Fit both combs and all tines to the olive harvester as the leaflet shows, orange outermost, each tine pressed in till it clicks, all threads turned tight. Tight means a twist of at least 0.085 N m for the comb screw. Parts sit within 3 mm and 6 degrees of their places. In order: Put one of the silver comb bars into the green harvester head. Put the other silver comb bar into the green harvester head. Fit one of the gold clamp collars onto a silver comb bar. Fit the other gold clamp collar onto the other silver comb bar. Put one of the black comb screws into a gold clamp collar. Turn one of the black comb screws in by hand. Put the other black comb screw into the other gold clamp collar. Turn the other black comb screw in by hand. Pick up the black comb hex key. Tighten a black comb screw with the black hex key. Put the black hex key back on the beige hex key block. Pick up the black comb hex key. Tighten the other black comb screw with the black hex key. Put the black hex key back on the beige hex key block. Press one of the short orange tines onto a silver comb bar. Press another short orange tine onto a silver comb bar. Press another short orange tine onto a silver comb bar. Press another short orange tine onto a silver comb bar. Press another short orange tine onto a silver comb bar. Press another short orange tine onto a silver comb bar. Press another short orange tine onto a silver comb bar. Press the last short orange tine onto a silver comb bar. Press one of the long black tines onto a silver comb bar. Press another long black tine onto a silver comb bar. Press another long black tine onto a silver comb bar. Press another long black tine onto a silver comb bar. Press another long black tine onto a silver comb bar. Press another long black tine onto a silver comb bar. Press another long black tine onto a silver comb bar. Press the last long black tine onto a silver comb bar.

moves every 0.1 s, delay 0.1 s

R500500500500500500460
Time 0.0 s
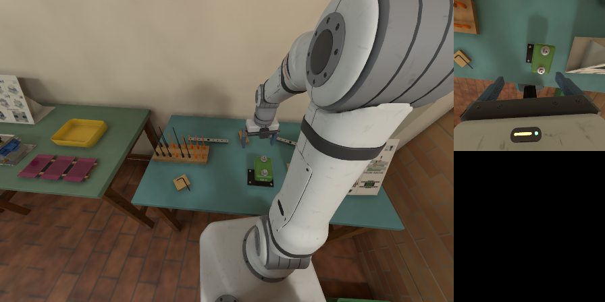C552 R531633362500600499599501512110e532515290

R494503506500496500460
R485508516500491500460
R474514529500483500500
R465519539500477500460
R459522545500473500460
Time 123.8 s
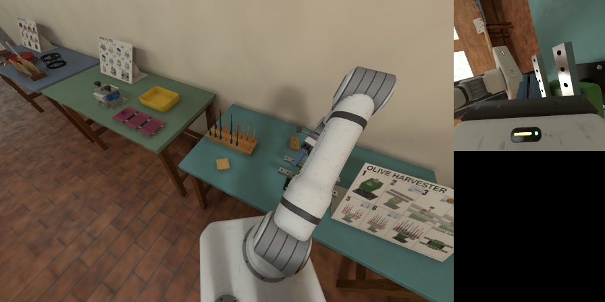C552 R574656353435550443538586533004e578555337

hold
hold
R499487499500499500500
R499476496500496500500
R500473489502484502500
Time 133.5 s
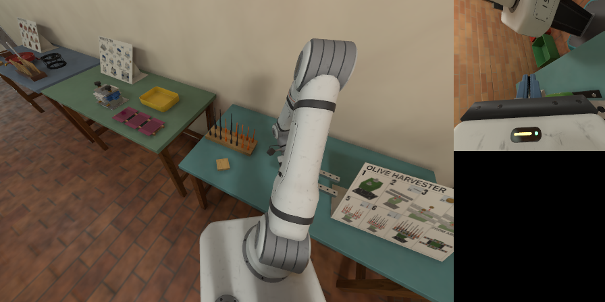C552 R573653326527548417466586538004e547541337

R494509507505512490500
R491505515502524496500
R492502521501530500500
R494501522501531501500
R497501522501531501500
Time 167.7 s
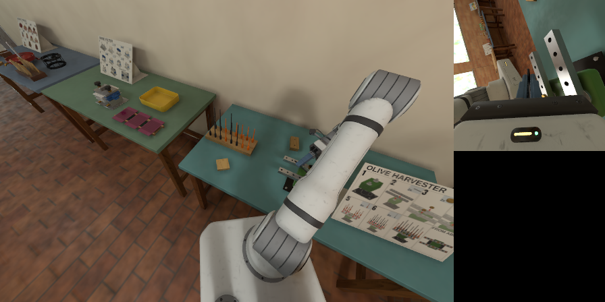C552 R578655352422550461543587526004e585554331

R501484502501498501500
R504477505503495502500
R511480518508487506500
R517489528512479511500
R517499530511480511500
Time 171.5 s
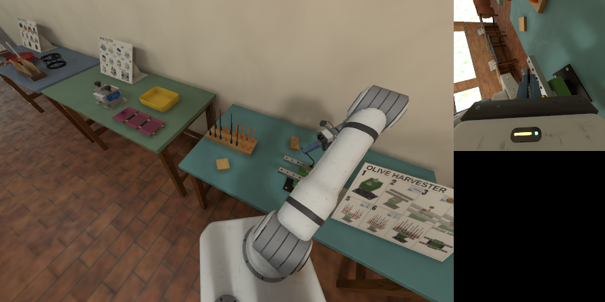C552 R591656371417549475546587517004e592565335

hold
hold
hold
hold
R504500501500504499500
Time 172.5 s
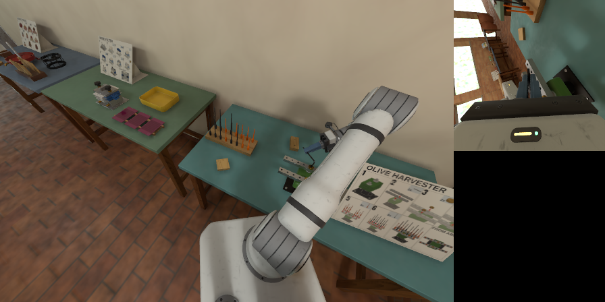C552 R593656373414550488549587510004e595564331

hold
hold
hold
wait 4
R498499499501496500500
R495498497503492500500
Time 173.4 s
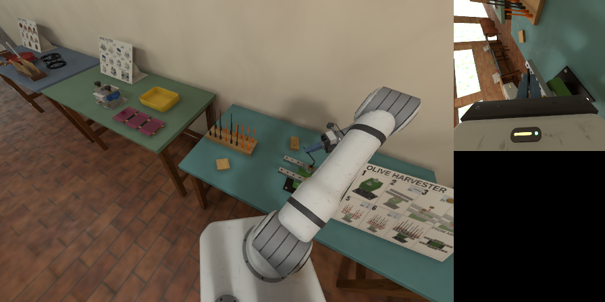C552 R593656373414549489548587510004e595564331

R494498497502490500500
R496498498501492500500
R498498499
R499497500
R499495499
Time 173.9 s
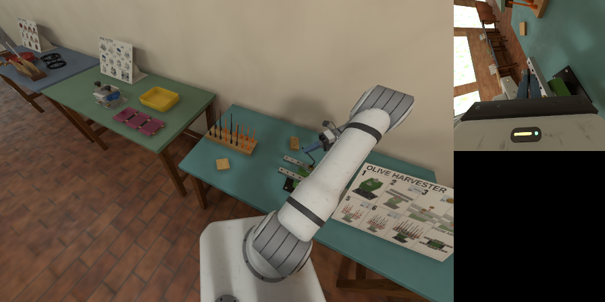C552 R591655372415550480547587518004e593564333

R499492500
R496483500497502499500
R490476500492505498500
R475484500481511495500
R461499501471518492500
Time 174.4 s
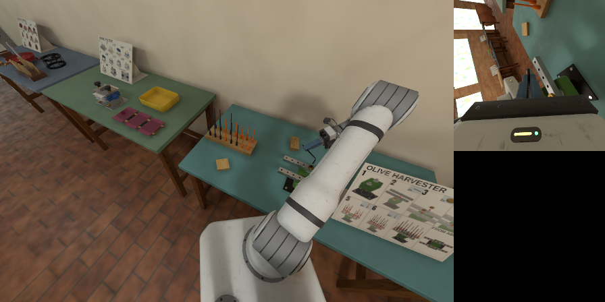C552 R588648372416550481549587509004e589557331

R453510501465522490500
R453514500464523489500
R454515499464523488500
R454516499464524487500
R454516499465524486500
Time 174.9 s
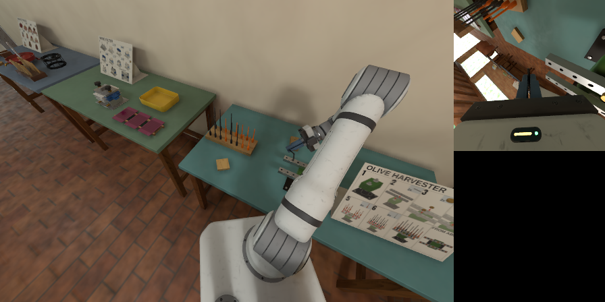C552 R565653372418553480554561442004e577551334

R455516498465524486500
R456517498466525486500
R457516498466525485500
R457517497467526485500
R458517497468526484500
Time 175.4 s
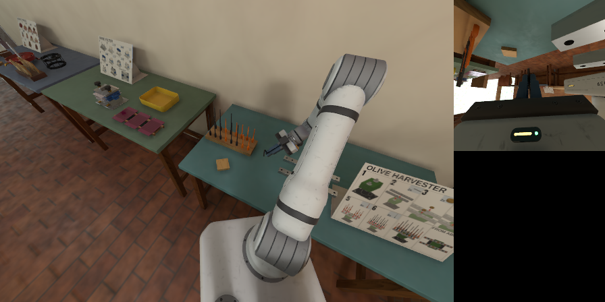C552 R543662371424561479528501404004e564548338

R459517497469527483500
R459516497470527482500
R460517497471529481500
R461518498472530481500
R461518499474531480500
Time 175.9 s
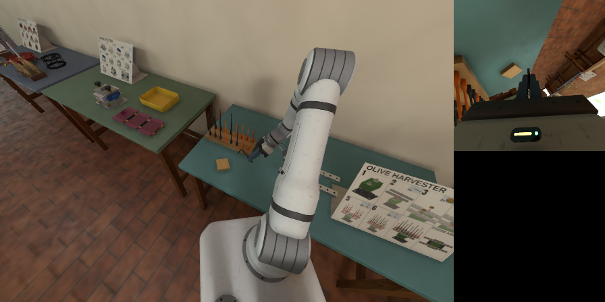C552 R522671369434572477475450417004e549546342

R461519500476531480500
R461519502478533480500
R463522503480533480500
R468533504484529483500
R475544504489523487500
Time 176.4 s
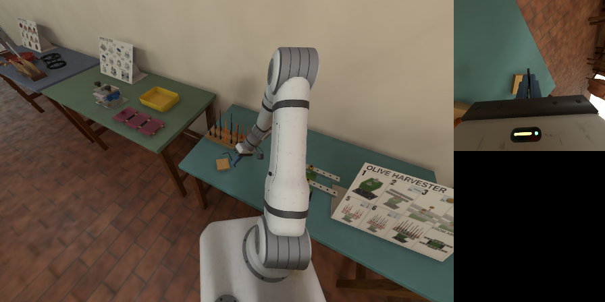C552 R503681370449583478423445468004e531549346

R487544503495514493500
R496534501
R500518500
hold
hold
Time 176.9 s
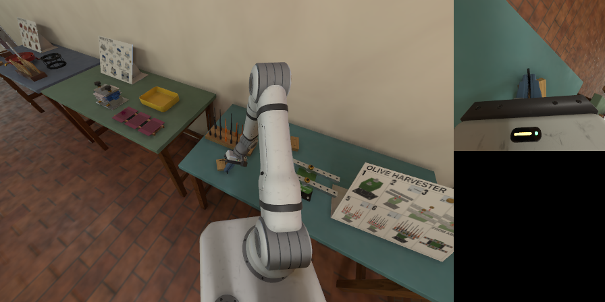C552 R498698371453586480415450485004e527559354

hold
hold
R500500500500500500514
hold
hold
hold
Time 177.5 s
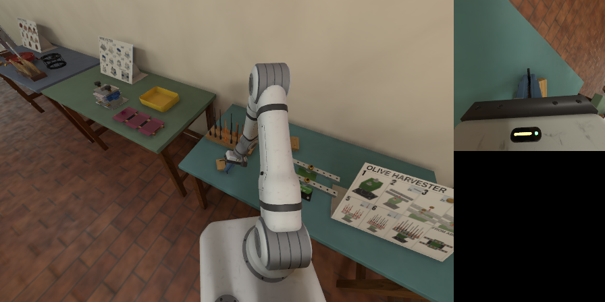C552 R498698371453586481415450485014e527559354

hold
hold
R501497500
R504487501
R507474503500499500500
R506458506501494500500
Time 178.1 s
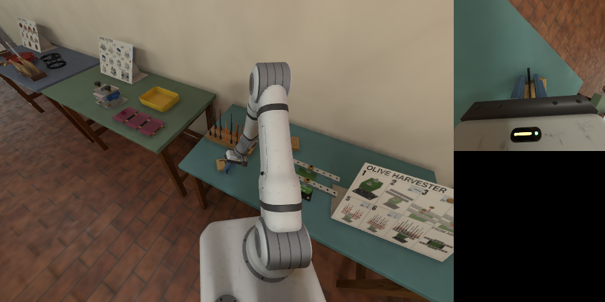C552 R499695371453586480415450485018e529555351

R502448509504487500500
R500451517508474500500
R500462523511462500500
R500472528512456500500
R500476530512455501500
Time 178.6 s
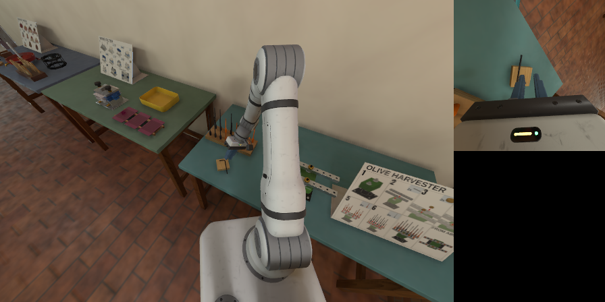C552 R500673379462589474429454447018e526544342

R500477530512455501500
R501477530513455500500
R500477531513455500500
R500476531513455500500
R500477532513455500500
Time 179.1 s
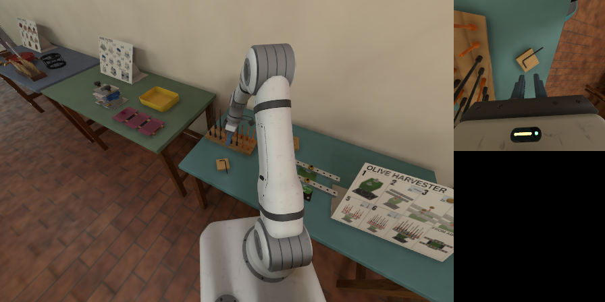C552 R500662394484595473491471405018e521544341

R500477532513455500500
R499477532513455501500
R499477532513455501500
R499478532513456500500
R498481530512459500500
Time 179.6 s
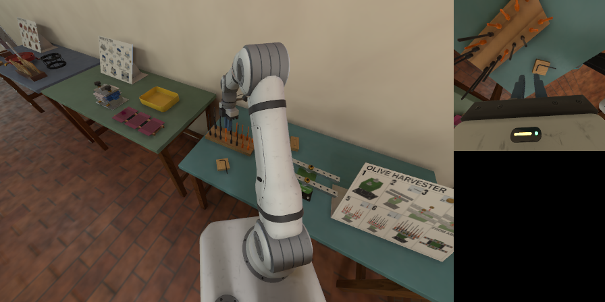C552 R500650410498599489563493423018e518543339

R498493523509470500500
R500506514506481500500
R500509506
R500504502501497500500
hold
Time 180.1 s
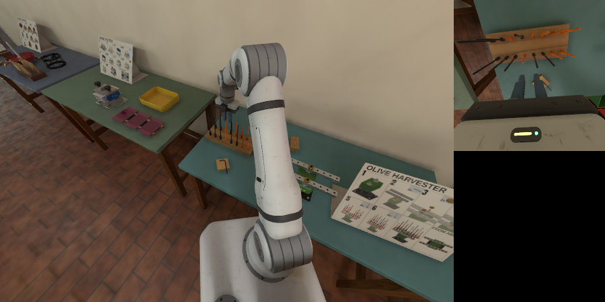C552 R500649418500600500587500452018e517544340

hold
hold
B505500500
B513500500
B516500500
B511500500
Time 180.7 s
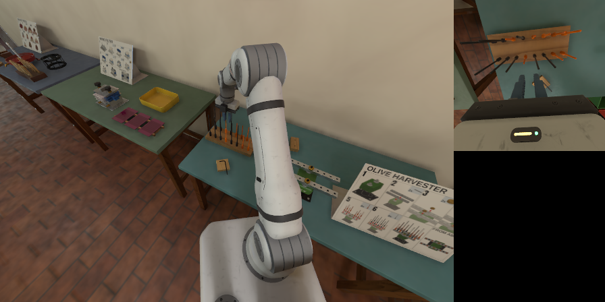C552 R500649419500600500588500452018e517544341

hold
hold
hold
hold
hold
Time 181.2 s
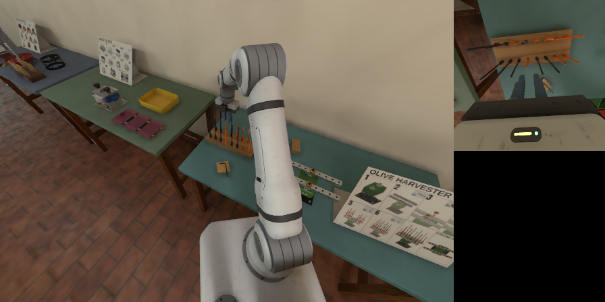C552 R500649418500600500588500452018e517544340

hold
hold
hold
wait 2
R498513500
R496527500
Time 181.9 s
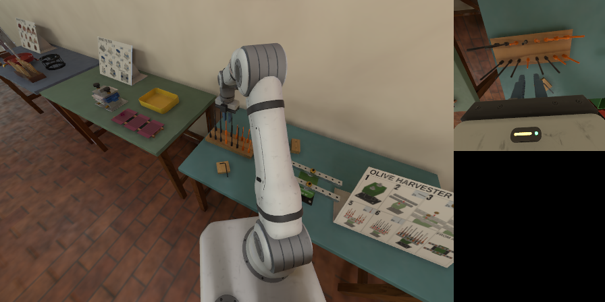C552 R500650419500600500588500452018e517544341

R495543500
R497548501
R499544500
R500532500
R500516499
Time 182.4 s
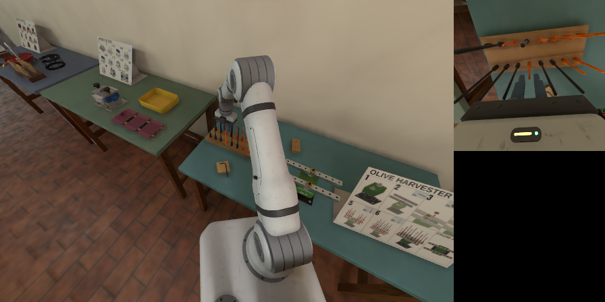C552 R498671419500600500588500452018e514554348

R500506499
hold
hold
R500499500500500500482
hold
hold
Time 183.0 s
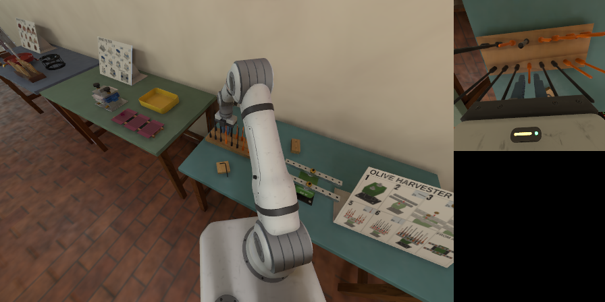C552 R498672419500600500588500452010e514555349

hold
hold
hold
R500492500
R500480500
R500462500
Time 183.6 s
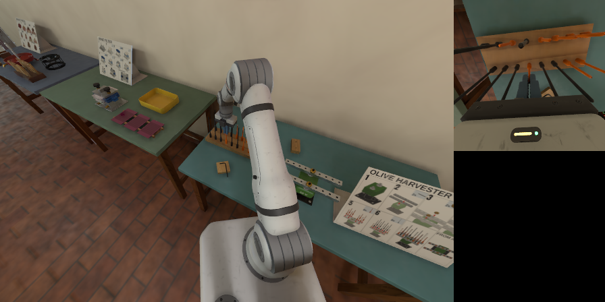C552 R498671419500600500588500452003e515553347

R500447499
R500437500
R500433500
R502433499
R504434496
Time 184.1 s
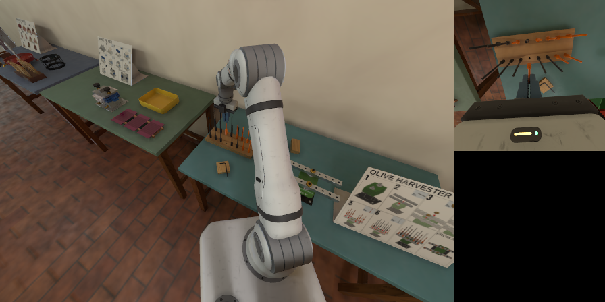C552 R498643419500600500588500452003e517540337

R512442487
R524454474
R536472461
R543489454
R545503452
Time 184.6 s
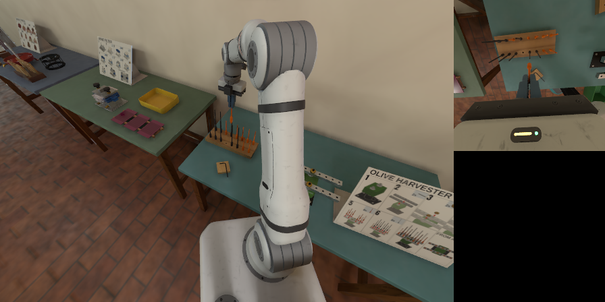C552 R509620407500600501588501452003e525527319

R545509452
R545511452
R545511451
R545511451
R545511451
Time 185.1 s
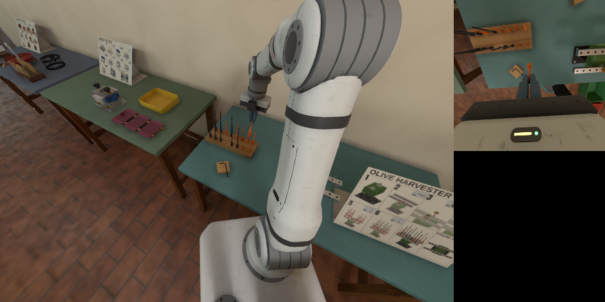C552 R531624383499600501588501452003e533518301

R545511452
R546511452
R545511453
R544511453
R537509460
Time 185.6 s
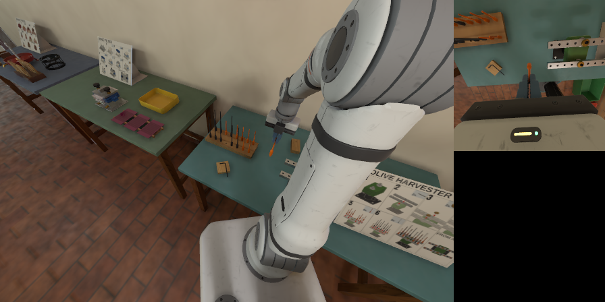C552 R554630359499600501588501452003e537515286

R527506472
R516503484
R509502492499500499500
R505501496
hold
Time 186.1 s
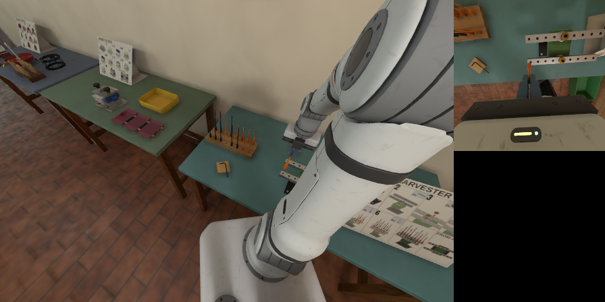C552 R564632348500600500588500452003e538514282

hold
hold
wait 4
R498505498
R497511497
R498515497
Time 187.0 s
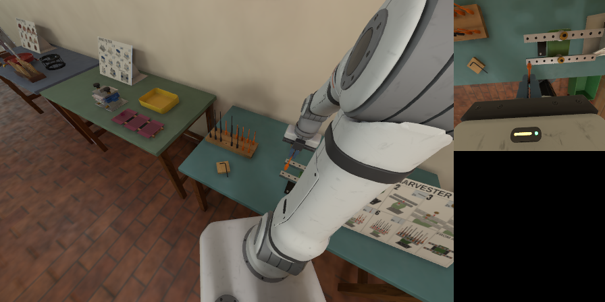C552 R564634347500600500588500452003e538514283

R500515499
R500514499
R500512500
R500511500
R500512500
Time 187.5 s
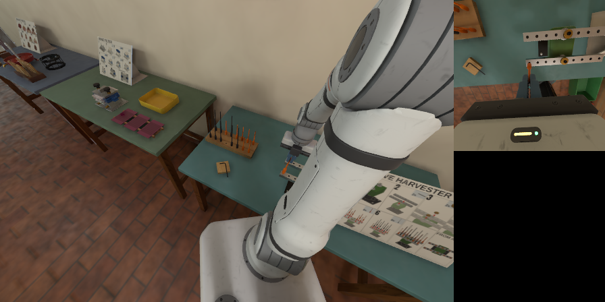C552 R564640347500600500588500452003e540515287

R500515500
R499516499
R499517499
hold
hold
R499508499
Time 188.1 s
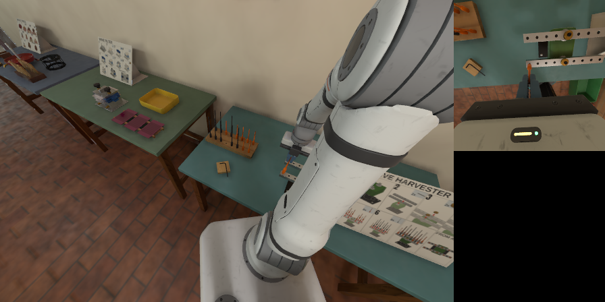C552 R564641348501600501588500452003e540515288

R499499498
R499494498
R500491498
R501492500
R500495501
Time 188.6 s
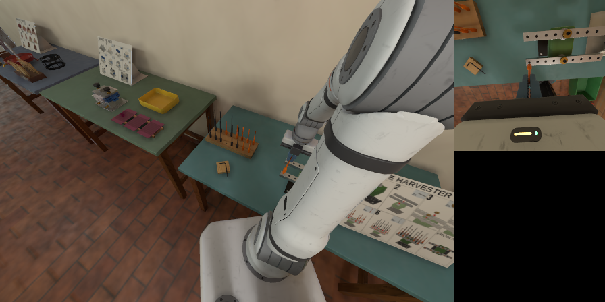C552 R564638347500600500588500452003e539515285

hold
hold
hold
hold
R502493502
R503486504
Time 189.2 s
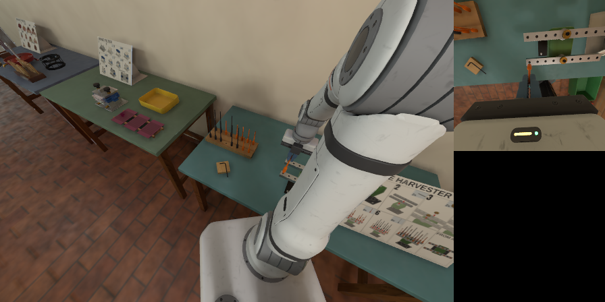C552 R564637347500600500588500452003e539514284

R502487503
hold
R500500500
hold
hold
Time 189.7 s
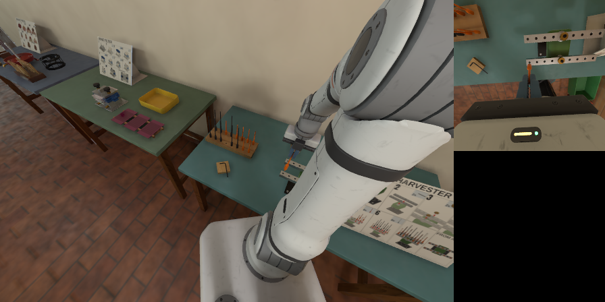C552 R564633348500600500588500452003e538514283

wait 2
R500505500
R499510499
R499514499
R500514500
R500513500
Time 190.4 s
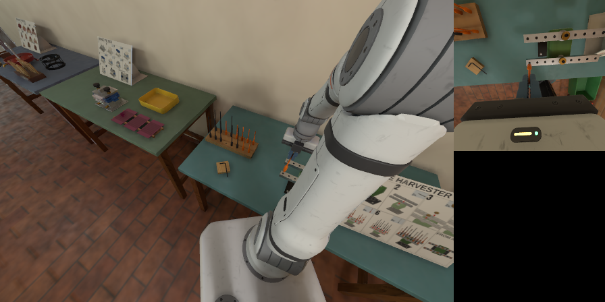C552 R564638348500600500588500452003e539515286

R500513500
R500512499
R500511500
R500510500
R500508500
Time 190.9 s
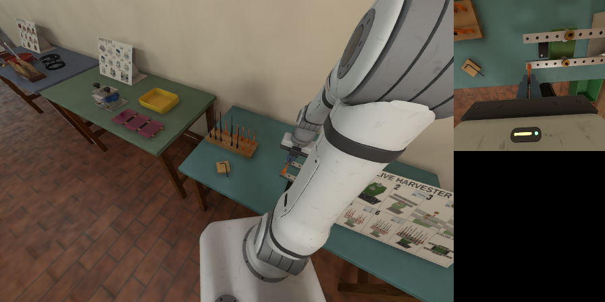C552 R564643348500600500588500452003e541516290

R500508500
hold
hold
R500502500
R500498500
R500497500
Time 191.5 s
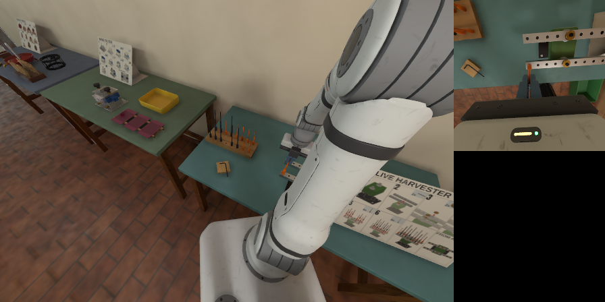C552 R564643348500600500588500452003e541516290

hold
hold
R500497500500500500514
hold
hold
hold
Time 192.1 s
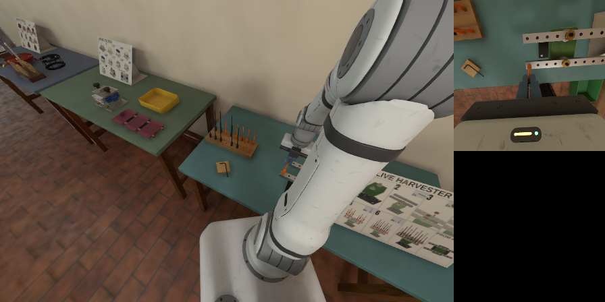C552 R564643348500600500588500452012e541515289

R500500500
hold
hold
hold
R500497500
R500486500
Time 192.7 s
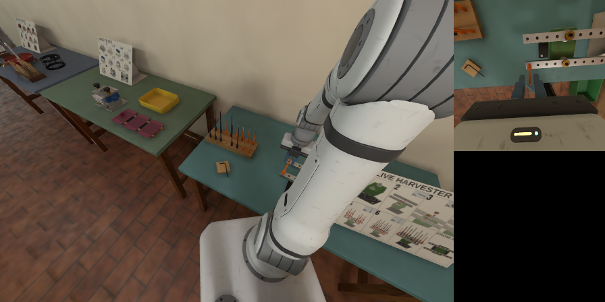C552 R564643348500600500588500452017e541515289

R498475502
R491472513
R483478528
R475494543
R470511550
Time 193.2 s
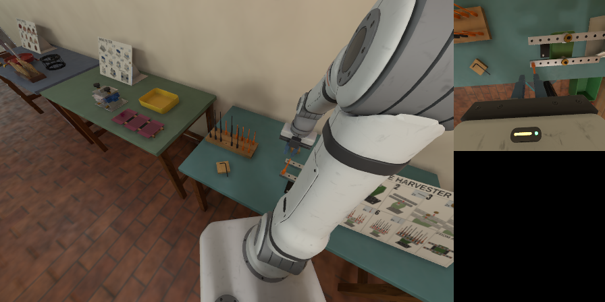C552 R560632355500600500588500452017e538515288

R467521552
R467522553
R467522553
R468522553
R469522552
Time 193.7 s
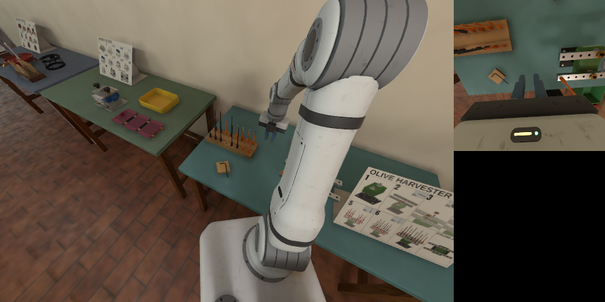C552 R544642381501600499588499452017e536523314

R471520548
R477515537
R485510525
R492505513
R496503507
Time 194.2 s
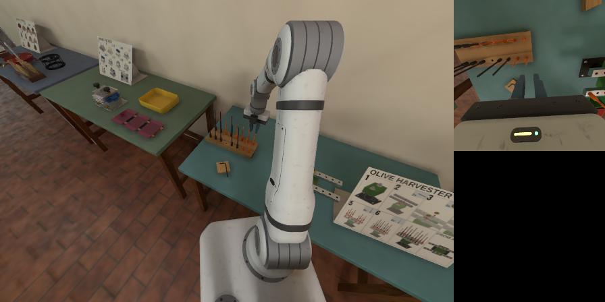C552 R532649400501600499588499452017e532532328

hold
hold
hold
hold
hold
R501513500
